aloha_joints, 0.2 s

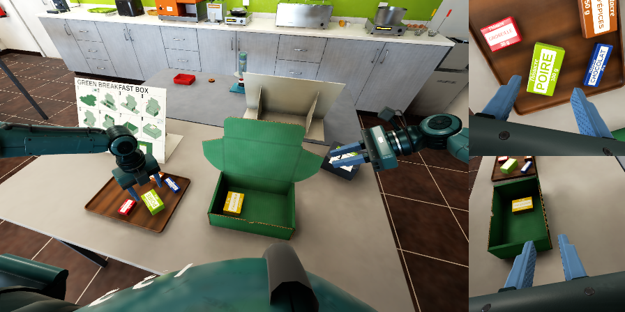R joints 72 51 -81 77 132 -63 -82, 535 -183 218, 4 80 -60, 100 -1 5, 30. L joints 93 67 -122 104 83 -60 91, 404 363 86, 1 0 -100, 80 -60 1, 66. Torso joints 492. Base. Head 12 45. Camera 108 17 602, 69 15 -71, 21 -98 0
[1.619, 1.177, -2.136, 1.814, 1.454, -1.056, 1.590, 0.60, 1.257, 0.892, -1.413, 1.338, 2.311, -1.104, -1.434, 0.27, 0.492, 0.000, 0.000, 0.000, 0.211, 0.786]

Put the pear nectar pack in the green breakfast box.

[1.541, 1.143, -2.143, 1.753, 1.435, -0.980, 1.592, 0.60, 1.257, 0.892, -1.414, 1.339, 2.311, -1.104, -1.434, 0.27, 0.492, 0.000, 0.000, 0.000, 0.208, 0.784]
